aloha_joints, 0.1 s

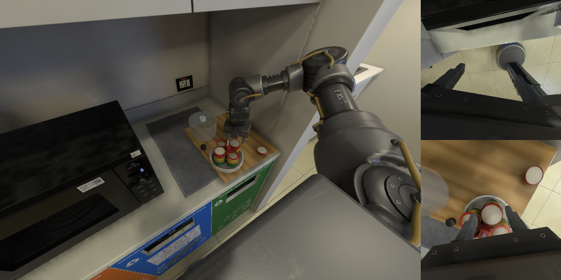R joints 102 52 -120 110 -74 -13 21, 496 -425 1048, 15 -20 -97, -80 -59 0, 62. L joints 155 49 -123 135 -77 42 149, 351 330 1320, 0 0 -100, -34 -94 0, 110. Torso joints 887. Base. Head -32 46. Camera 119 -42 1584, 59 -37 -72, -53 -85 0
[2.701, 0.862, -2.139, 2.357, -1.339, 0.727, 2.594, 1.00, 1.786, 0.904, -2.090, 1.926, -1.286, -0.233, 0.362, 0.56, 0.887, 0.000, 0.000, 0.000, -0.557, 0.803]

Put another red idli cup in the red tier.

[2.700, 0.861, -2.139, 2.355, -1.338, 0.726, 2.594, 1.00, 1.829, 0.934, -2.086, 1.901, -1.311, -0.247, 0.287, 0.56, 0.887, 0.000, 0.000, 0.000, -0.557, 0.803]
